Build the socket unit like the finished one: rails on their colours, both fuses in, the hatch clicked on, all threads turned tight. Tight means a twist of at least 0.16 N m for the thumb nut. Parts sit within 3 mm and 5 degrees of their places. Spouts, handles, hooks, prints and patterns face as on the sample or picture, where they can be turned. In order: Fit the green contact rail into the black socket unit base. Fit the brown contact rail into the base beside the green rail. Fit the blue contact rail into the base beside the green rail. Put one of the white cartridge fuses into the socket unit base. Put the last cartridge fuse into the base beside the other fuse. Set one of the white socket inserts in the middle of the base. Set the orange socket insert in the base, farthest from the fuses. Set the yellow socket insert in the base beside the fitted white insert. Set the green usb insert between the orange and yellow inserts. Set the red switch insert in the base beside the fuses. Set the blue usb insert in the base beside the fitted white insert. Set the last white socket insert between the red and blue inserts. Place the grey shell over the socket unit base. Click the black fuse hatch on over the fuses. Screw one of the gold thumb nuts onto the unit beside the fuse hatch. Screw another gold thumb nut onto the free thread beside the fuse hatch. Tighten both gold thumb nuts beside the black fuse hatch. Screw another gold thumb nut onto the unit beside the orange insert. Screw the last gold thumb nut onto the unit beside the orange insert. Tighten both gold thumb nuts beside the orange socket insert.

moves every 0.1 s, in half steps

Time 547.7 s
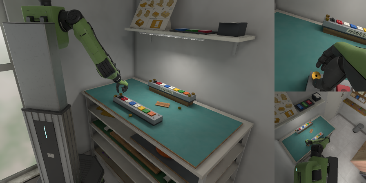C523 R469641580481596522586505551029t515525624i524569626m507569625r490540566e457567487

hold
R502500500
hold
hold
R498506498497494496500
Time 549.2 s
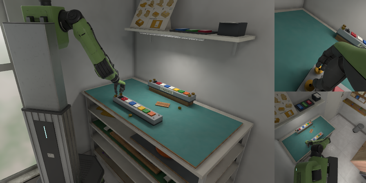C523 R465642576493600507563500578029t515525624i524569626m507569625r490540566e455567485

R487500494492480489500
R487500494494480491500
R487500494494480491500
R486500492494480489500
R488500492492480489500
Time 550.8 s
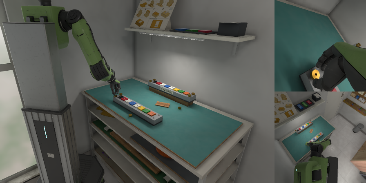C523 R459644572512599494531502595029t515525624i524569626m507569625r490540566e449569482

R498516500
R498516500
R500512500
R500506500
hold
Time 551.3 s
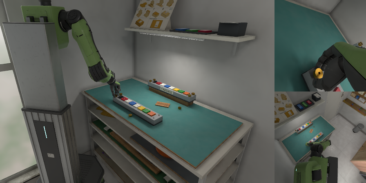C523 R459647572512599494531502595029t515525624i524569626m507569625r490540566e447571483

R500502500
hold
hold
Rt504506501i497493500m497493500
Rt505522497i497485496m498485493
Rt505527494i498484495m499485493
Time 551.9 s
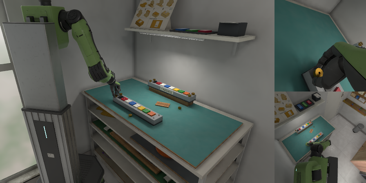C523 R459647572512599494531502595018t518530625i522564626m504562624r490540566e447571483

Rt504531489i499484494m500485492
Rt504534485m500486492
hold
R500498502t502532486
Rt500530487i498484494
Rt499530487
hold
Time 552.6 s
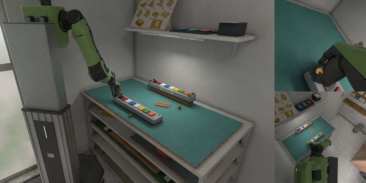C523 R458647572512599494531502595014t521533625i522563625m503561623r490540566e447571483

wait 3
R503496504
hold
hold
R503496504505512507500
R505496503509524515500
R506496501511528518500
R506496501512528520500
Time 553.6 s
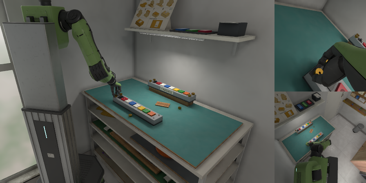C523 R458647572500600500545500589014t519533625i522563625m503562622r490540566e448570482

R506498501512528520500
R506498501510528521500
R508498499510528519500
R508498499510528521500t508531487
R508500497510526521500t510532486
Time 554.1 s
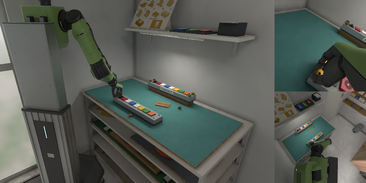C523 R459647572483598512566502575015t518531625i522561625m503562622r490540566e451568481

R506500497510524519500t511532486i498487495
R504500497506516511500
hold
R502500498500502502500m501489496
hold
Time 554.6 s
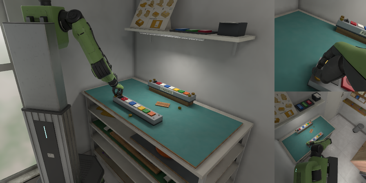C523 R459647573478596518572503569000t529553617i521558624m502558621r490540566e452566481

R501500494t491508497
Rt492489505i503507502m503503503
Rt489472507i502510501m504514505
Rt489471506i502510501m504516505
Rt487468507i501505501m504511503
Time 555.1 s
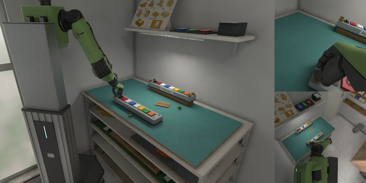C523 R459645573478596519572503569013t522541620i523568625m506569626r490540566e453566481

Rt487470505m503507501
Rt487472504i501500500m502504501
Rt487472503
Rt488473503m500500501
Rt488473503m500499500
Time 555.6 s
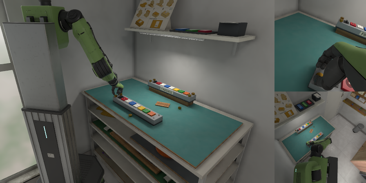C523 R459645574477595519572503569024t517532622i524568625m509573627r490540566e453565481

R502514487t488472502m500498499
R501500486t488472502m498497499
R501484486496498499500t488471501m498497499
R500478500t502503500
Rt508517500
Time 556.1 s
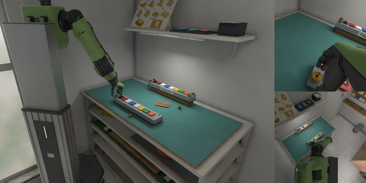C523 R459642572478596518572504570044t508510625i524569625m507569625r490540566e456563480

Rt508518500
Rt505511500
hold
Rt501502500
R500500498
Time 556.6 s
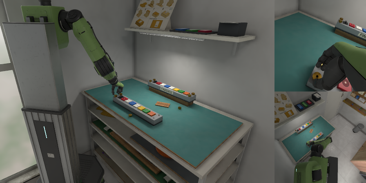C523 R459642572478596517572504570029t515525625i524569625m507569625r490540566e456563480

R498502498
hold
hold
hold
R498502502496490491500
R496504503491480483500
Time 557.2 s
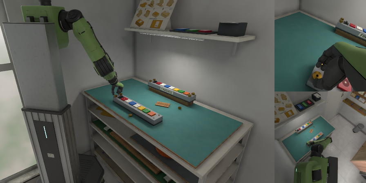C523 R459643572480597515569503572029t515525624i524569625m507569625r490540566e455563480

R496504503490478481500
R496506503488476480500
R496510503488474480500
R496510503490474481500
R496510503490474481500
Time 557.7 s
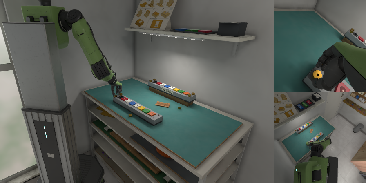C523 R459645572496600503551500586029t515525624i524569625m507569625r490540566e451568482

R494510503489474482500
R494508501488472480500
R496508501490472481500
R498504500494482489500
hold
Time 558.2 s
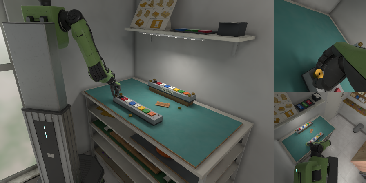C523 R459647573512599495530502595029t515525624i524569625m507569625r490540566e447571483

hold
Rt502507500i497494500m497493500
Rt503520498i498488498m498487496
Ri498488497m498486495
Rt502522496i499486496m500486494
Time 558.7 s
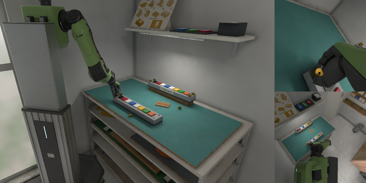C523 R459647572512599494530502595017t515530626i522564625m504562624r490540566e447571483

Rt503528492i499485495m501486493
Rt503532489i499484494m501485492
Rm501486492
Rt504533488
Rt504534488
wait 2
